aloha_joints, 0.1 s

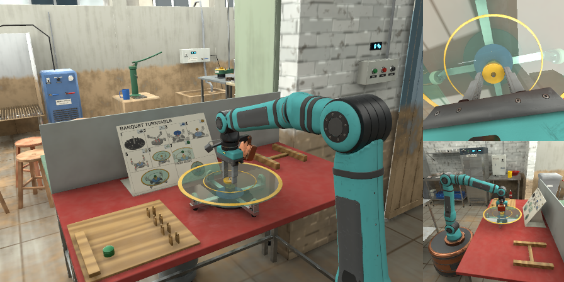R joints -10 4 102 0 73 86, 683 112 92, 1 1 -100, 97 25 1, 48. Camera -443 540 626, 91 -29 -30, -31 -95 -3
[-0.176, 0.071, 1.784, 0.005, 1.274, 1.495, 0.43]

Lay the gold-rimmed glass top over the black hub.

[-0.176, 0.072, 1.787, 0.005, 1.271, 1.496, 0.28]
